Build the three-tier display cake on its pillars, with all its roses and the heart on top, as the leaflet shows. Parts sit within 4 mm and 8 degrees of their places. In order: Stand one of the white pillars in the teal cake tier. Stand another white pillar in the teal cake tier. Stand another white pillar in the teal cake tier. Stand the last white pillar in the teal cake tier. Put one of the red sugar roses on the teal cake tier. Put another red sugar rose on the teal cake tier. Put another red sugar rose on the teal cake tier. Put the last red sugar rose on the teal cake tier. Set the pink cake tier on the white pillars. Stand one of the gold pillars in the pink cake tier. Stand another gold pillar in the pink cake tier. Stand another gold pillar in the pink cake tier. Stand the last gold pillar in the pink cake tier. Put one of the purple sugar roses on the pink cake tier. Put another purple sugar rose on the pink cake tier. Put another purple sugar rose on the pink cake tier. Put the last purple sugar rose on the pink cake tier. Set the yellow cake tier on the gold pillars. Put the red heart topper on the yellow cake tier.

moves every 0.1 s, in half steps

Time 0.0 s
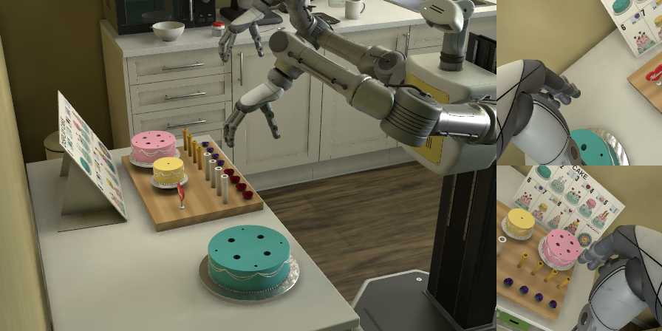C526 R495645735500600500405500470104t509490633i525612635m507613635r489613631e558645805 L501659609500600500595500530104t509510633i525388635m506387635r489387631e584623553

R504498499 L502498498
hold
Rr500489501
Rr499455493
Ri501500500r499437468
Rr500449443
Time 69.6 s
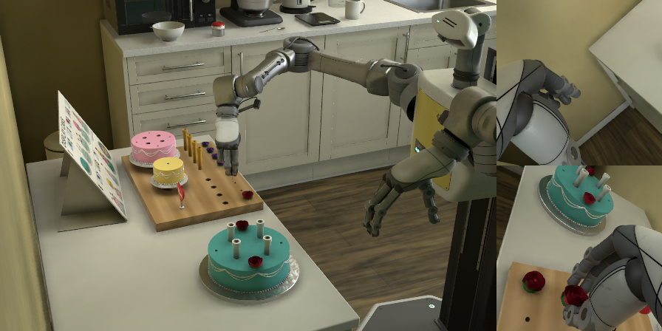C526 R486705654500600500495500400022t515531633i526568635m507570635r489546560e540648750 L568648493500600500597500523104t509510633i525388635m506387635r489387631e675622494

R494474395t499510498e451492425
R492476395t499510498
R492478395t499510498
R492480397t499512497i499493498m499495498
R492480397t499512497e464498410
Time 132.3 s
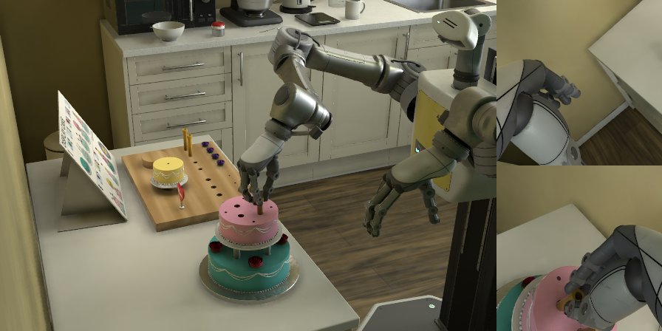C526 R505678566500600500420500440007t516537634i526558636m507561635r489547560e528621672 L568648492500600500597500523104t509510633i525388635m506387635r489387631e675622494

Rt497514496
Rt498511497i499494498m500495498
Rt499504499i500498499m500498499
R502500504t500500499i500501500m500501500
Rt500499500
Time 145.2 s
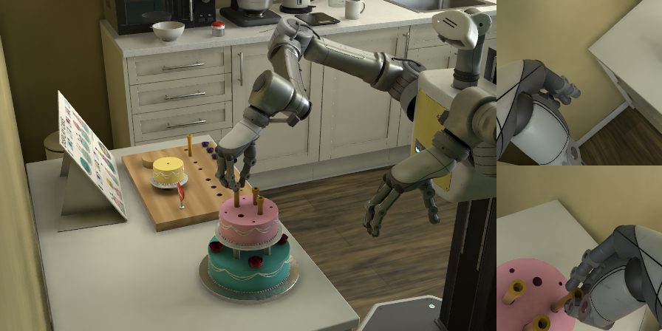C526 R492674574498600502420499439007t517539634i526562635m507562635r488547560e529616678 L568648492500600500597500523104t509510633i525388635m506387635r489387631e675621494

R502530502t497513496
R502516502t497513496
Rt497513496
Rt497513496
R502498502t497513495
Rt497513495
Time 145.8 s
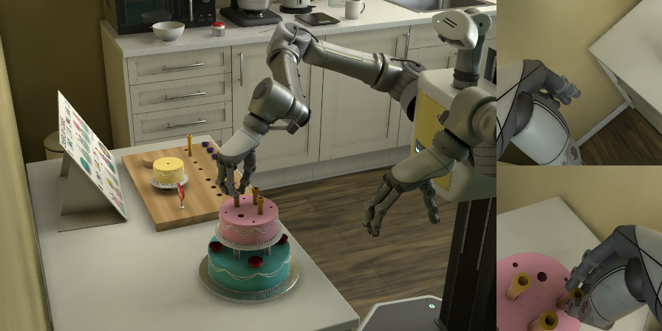C526 R492678574498600502420499439007t517539634i526562635m507562635r488547560e527619679 L568648492500600500597500523104t509510633i525388635m506387635r489387631e675621494

Rt498506498i499497499m500497498
R502500502t500500501i500499500m500499500
Rt500499500i500501500m500501500
hold
Rt500500499i500502500m500502500
Rt500499500
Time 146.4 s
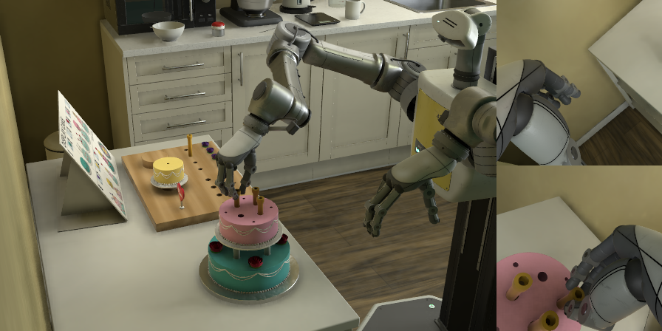C526 R492679574498600502420499439011t516536634i526564635m507564635r488547560e527619678 L568648492500600500597500523104t509510633i525388635m506387635r489387631e675621494

Rt499495500i500505500m500506500
Rt499492500i500508500m500509500r500498505
R502488502i500508500r500499505
R502472502r501499506
R501458512r501499505e510476503
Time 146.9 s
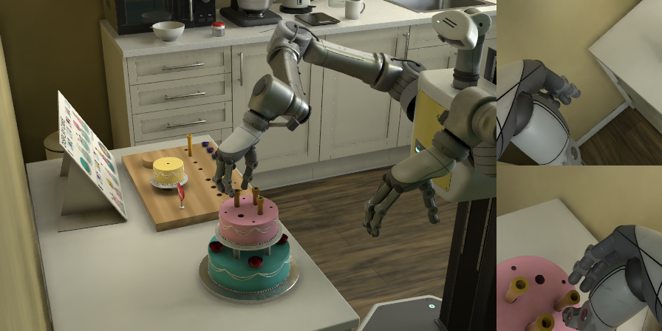C526 R492675574498600502421499439028t515529634i526573635m507573635r489545566e528618678 L568648492500600500597500523104t509510633i525388635m506387635r489387631e675621494

R495450530r500499505
R487458555r500498504
R478480584r500499502
R472504602
R472516606e500508588
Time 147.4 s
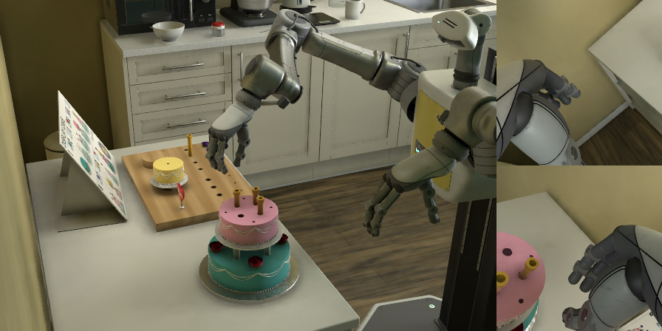C526 R487669591497600501420499439028t515528634i526573635m507573635r489543571e528615694 L568648493500600500597500523104t509510633i525388635m506387635r489387631e675622494

R472520606e504508587
R474520604500500498500e506514585
R474520604e510518583
R472522604e514520582
R472520604e517518576
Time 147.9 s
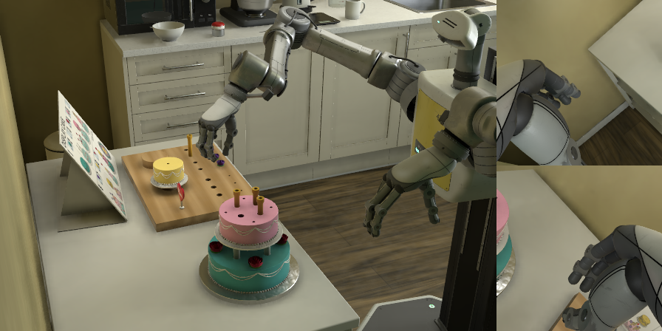C526 R478676622498600501421499439028t515528634i526573635m507573635r489543571e531618719 L568648493500600500597500523104t509510633i525388635m506387635r489387631e675622494

R472520604e521516572
R472520604e523518571
R474522604e526518567
R474520604e526516561
R472520604500500498500e529516557
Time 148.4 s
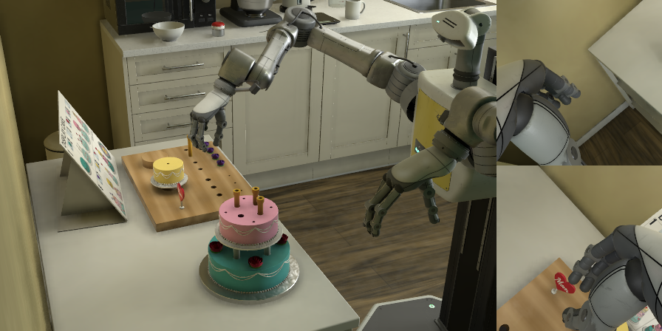C526 R471681647498600501421499439028t515528634i526573635m507573635r489543571e538623739 L568648493500600500597500523104t509510633i525388635m506387635r489387631e675622494

R472522604e529514553
R472522604e528514547
R472520604500500500500e528512543
R472520604
R472520602
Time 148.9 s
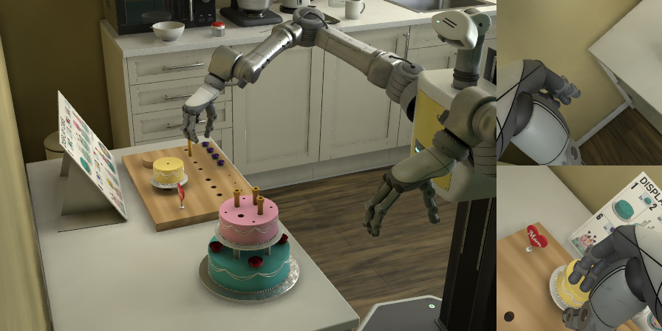C526 R462688678499600501421500439028t515528634i526573635m507573635r489543571e547626752 L568648493500600500597500523104t509510633i525388635m506387635r489387631e675622494

R472520604
R474522604
R474522604500500500500e514512519
R472520602e509510513
R472520602500500500500
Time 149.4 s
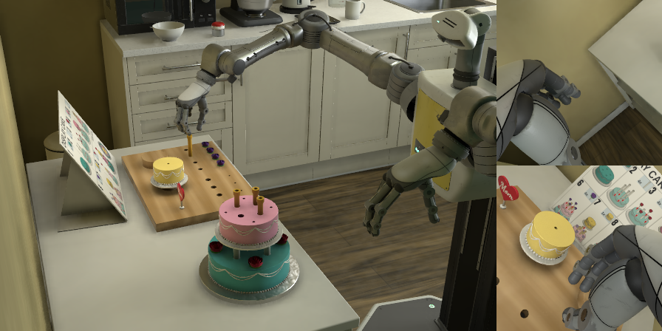C526 R454694706499600500421500439028t515528634i526573635m507573635r489543571e552630759 L568648493499600500597501523104t509510633i525388635m506387635r489387631e675622494

R475524594
R480526582
R484524561
R490522537
R496516516500500500500
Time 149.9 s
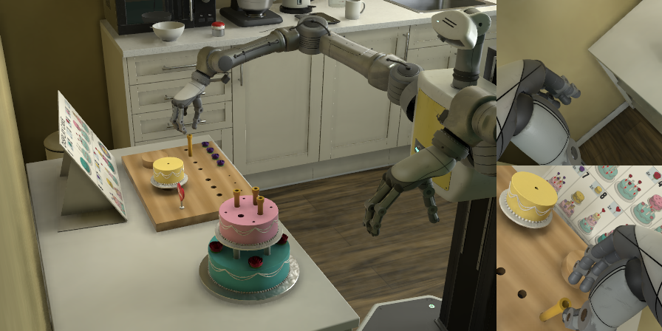C526 R450701723500600500421500439028t515528634i526573635m507573635r489543571e552635761 L568648493500600500597500523104t509510633i525388635m506387635r489387631e675622494

hold
hold
R504498500
hold
R504506500t500502500i499498500m500497500
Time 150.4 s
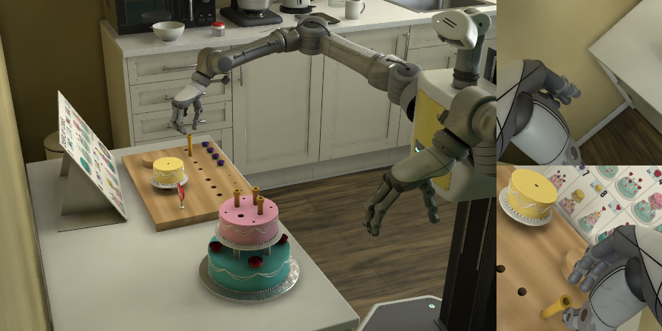C526 R450702723500600500421500439028t515528634i526573635m507573635r489543571e552636761 L568648493500600500597500523104t509510633i525388635m506387635r489387631e675622494

R504520500500502500500t501504500i499496500m500495500
R504526500m500495500
R504526500t500503500i500496500m500495500
R504518500t500503500i500496500m500495500
Ri500496500m500495500e496498496
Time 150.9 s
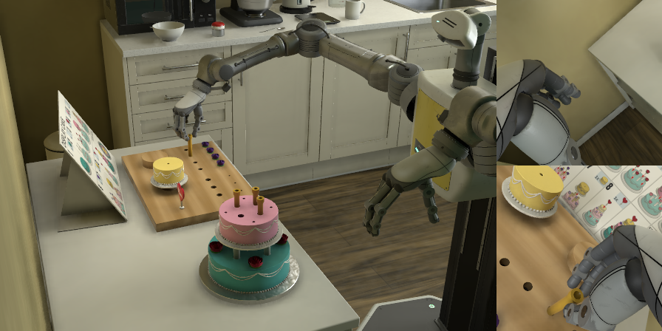C526 R450708723500600500420500440016t516534634i525566635m507565635r489543571e552638762 L568648493500600500597500523104t509510633i525388635m506387635r489387631e675622494

Rt500503500i500496500m500495500
Rt500503500i500496500m500495500
Rt500503500i500496500m500495500
Rt500499500i500495500m500499500
Rt500503499i500499499m500498498
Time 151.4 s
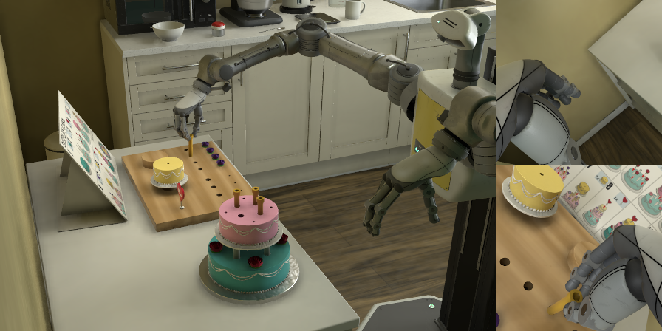C526 R450708723500600500420500440010t516534634i526562636m507560636r489543571e552637761 L568648493500600500597500523104t509510633i525388635m506387635r489387631e675622494

Rt501510498i499498499m500496498r500500498
Rt501514496i499497498m500495497r500500497
Rt501510497i499497499m500496498r500500497
R502490500t501509498i499495499m499494498r500500497
R502476500t500508498r500500497
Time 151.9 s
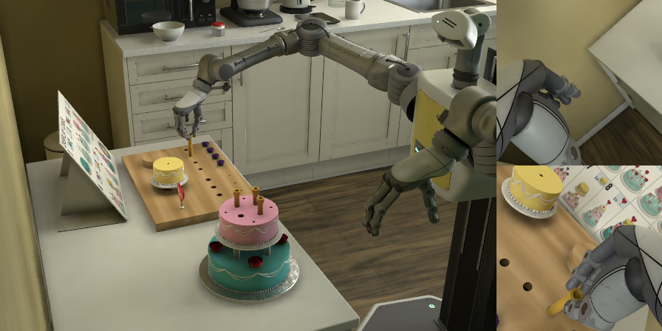C526 R450707723500600500420500440008t516537634i525562636m507560635r489544567e552637762 L568648493500600500597500523104t509510633i525388635m506387635r489387631e675622494

R502464500t500508498r500500497
R502458500t501509497r500501497
R502446496
R505428488t500509497r500501497
R511418473t500509498
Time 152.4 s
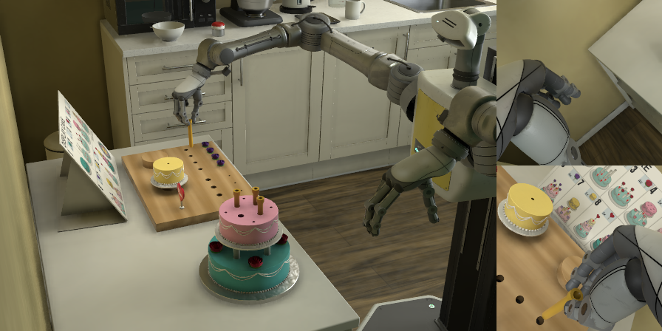C526 R450694722500600500420500440008t516537634i525562636m506559636r489545563e554633762 L568648493500600500597500523104t509510633i525388635m506387635r489387631e675622494

R517416449t500509498r500501498e499462488
R521428428t500509498m500495498
R524446412t500511497i499495498r500502499
R527462404t500512496i499494498m500494497
R530470400t500513495i499493497m500493496
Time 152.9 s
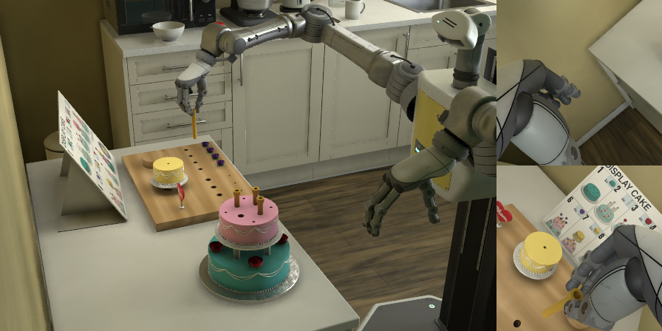C526 R457677699499600500420500440007t516537634i525562635m506559636r489547560e554625759 L568648493500600500597500523104t509510633i525388635m506387635r489387631e675622494

R530474400t500513495
R530476398t500513496e477480468
R530476400t500513496i499494498e475478463
R530474398t500513496e472482459
R530474398t500513496e470484455
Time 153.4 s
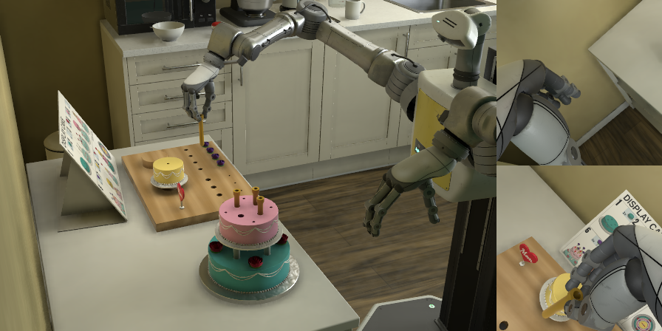C526 R463671674500600500420500440007t516537634i526561635m507559635r489547560e548620751 L568648493500600500597500523104t509510633i525388635m506387635r489387631e675622494

R530476400t500513496e471482451
R529476402t500513496
R530474400t500513496
R530474400t500513496
R530476400t500513496e472478433
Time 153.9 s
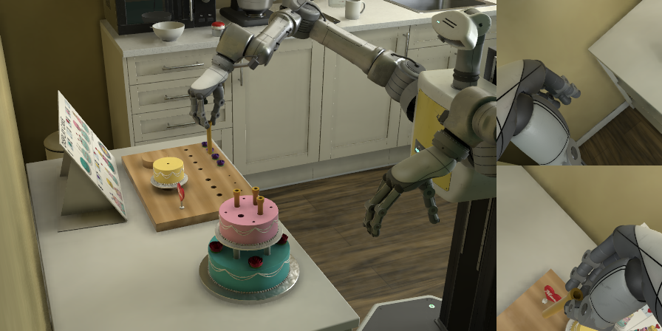C526 R472664643500600500420500440007t516537634i526561635m507559635r489547560e540615737 L568648493500600500597500523104t509510633i525388635m506387635r489387631e675622494

R530476400t500513496
R529474402t500513496
R529474402498500500500t500513496m500494497
R529474402t500513496e482480418
R530474400t500513496e486478412
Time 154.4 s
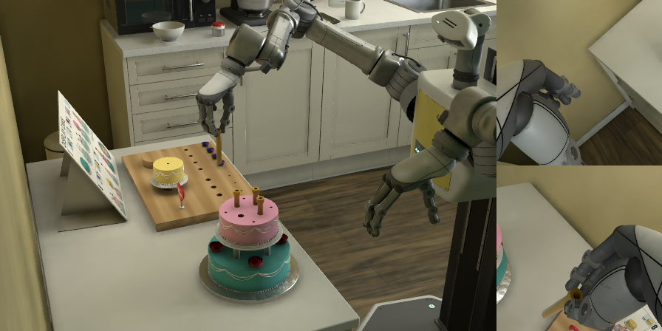C526 R479657615500600500420500440007t516537634i526561635m507559635r489547560e535609716 L568648493500600500597500523104t509510633i525388635m506387635r489387631e675622494

R530474400t500513496e488482410
R529476402t500513496e491486409
R529474402t500513496e497486407
R529474402t500513496e501488404
R529474402t500513496e505490402
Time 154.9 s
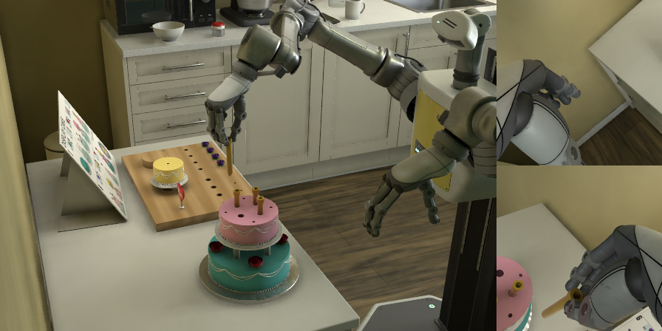C526 R486651590500600500420500440007t516537634i526561635m507559635r489547560e534604692 L568648492500600500597500523104t509510633i525388635m506387635r489387631e675622494

R529480402t500513496e508496400
R530488400t500513496e512502397
R526508412t500513496e511512409
R520530434t500513496e504520432
R514540461t500513496
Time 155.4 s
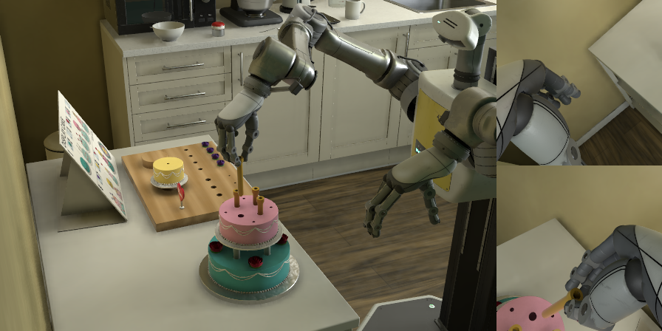C526 R493653564500600501420501440007t516537634i526561635m507559635r489547560e536605668 L568648492500600500597500523104t509510633i525388635m506387635r489387631e675622494

R505534486t500513496
R504522498t500513496
R502508502t500513496
Rt500513496
Rt500513496
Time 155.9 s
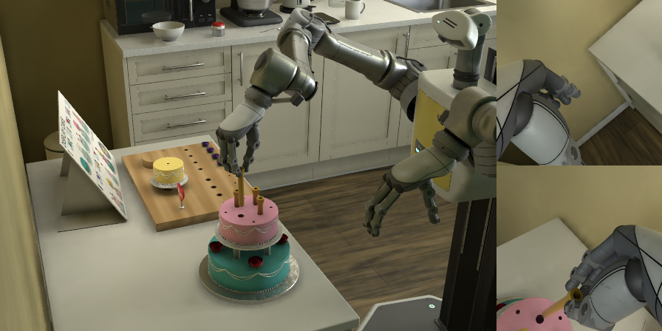C526 R494658563500600500420500440007t516537634i526561635m507559635r489547560e535608667 L568648492500600500597500523104t509510633i525388635m506387635r489387631e675622494

Rt500513496
R502506504t501513496
R499522506t501513496
R499530506t501513496
R499530506t501513496
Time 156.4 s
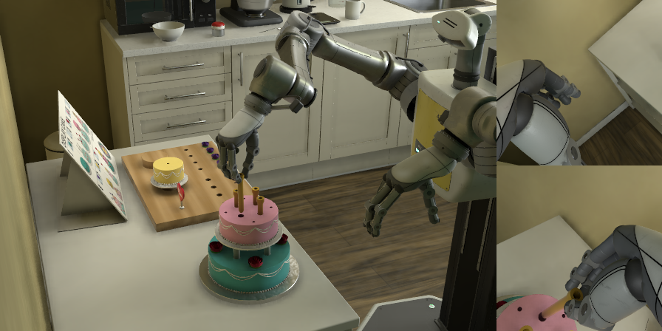C526 R493663563500600500420500440007t516537634i526561635m507559635r489547560e534610667 L568648492500600500597500523104t509510633i525388635m506387635r489387631e675622494

R502530504t501513496
R504530502t501513496
R504538502t501513496e495516493
R504550502t501513496
R502550504t501513496
